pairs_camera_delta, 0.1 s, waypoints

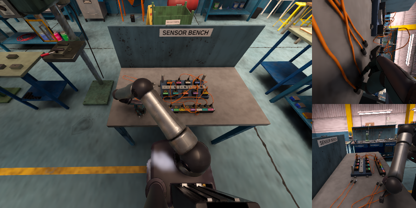R -109 72 845, 34 91 26, 88 -40 26, 10, tips 15 29 124, 15 65 126, 6 43 74, -10 40 66, -21 39 60. Base. Head 0 57. Camera 763, 0 -54 -84

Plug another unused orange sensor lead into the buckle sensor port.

position x=+0 y=+0 z=+0 grip=-7 thumb thumb_x=+1 thumb_y=+4 thumb_z=+1 index index_x=+1 index_y=-6 index_z=+0 middle middle_x=+0 middle_y=+0 middle_z=+0 ring ring_x=+0 ring_y=+0 ring_z=+0 little little_x=+0 little_y=+0 little_z=-1 | base forward=+0 left=+0 turn_left=+0.0 | head pan=+0.2 tilt=-0.1
